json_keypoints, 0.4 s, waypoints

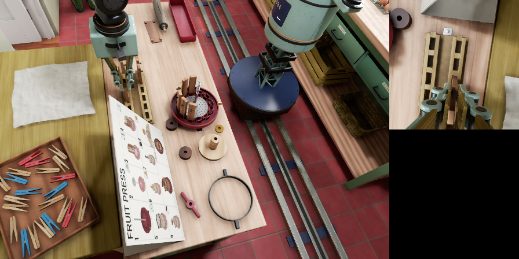R 914 353 117, 0 0 -100, 100 -1 0, 10. Camera 889 944 816, -21 -45 -87, -96 25 11
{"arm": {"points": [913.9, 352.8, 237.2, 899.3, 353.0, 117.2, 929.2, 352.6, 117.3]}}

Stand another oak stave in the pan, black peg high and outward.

{"arm": {"points": [914.1, 353.1, 245.2, 904.0, 353.1, 125.2, 924.5, 352.5, 125.2]}}
